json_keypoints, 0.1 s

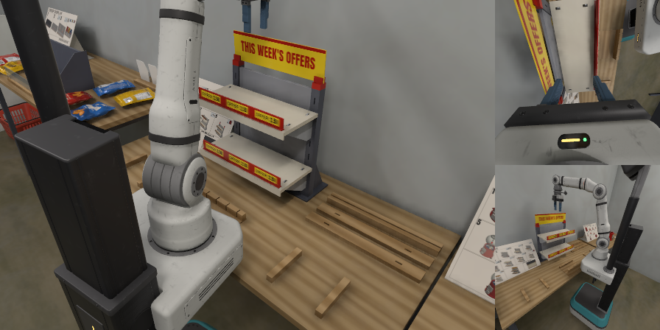R 533 95 581, 0 0 -100, -99 16 0, 60. Base. Camera -397 -486 810, 70 46 -54, 55 -84 0
{"arm": {"points": [532.2, 95.3, 700.5, 572.1, 88.9, 580.7, 493.1, 102.1, 580.4]}, "base": [0.0, 0.0, 0.000]}

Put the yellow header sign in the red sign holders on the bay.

{"done": true}
